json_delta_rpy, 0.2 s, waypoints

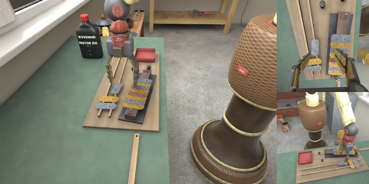R 747 -61 86, 2 2 -100, -91 41 -1, 89. Camera 824 507 504, -18 -74 -65, -97 26 -2

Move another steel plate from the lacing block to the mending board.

{"arm": {"position": {"x": -52.9, "y": -16.0, "z": -0.5}, "rotation": {"roll": 1.1, "pitch": -0.1, "yaw": -2.7}}}
